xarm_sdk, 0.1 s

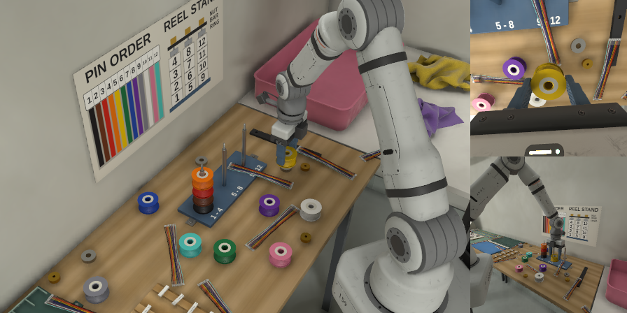R 87 -500 911, 0 0 -100, -81 -59 0, 55. Base. Camera 627 495 1896, -27 -70 -66, -93 36 1
arm.set_servo_cartesian([86.7, -499.9, 911.2, 179.9, 0.2, -53.9])
arm.set_gripper_position(422)
base.move(0.0, 0.0, 0.0)

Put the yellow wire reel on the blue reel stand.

arm.set_servo_cartesian([132.4, -517.4, 943.0, 180.1, 0.0, -53.9])
arm.set_gripper_position(397)
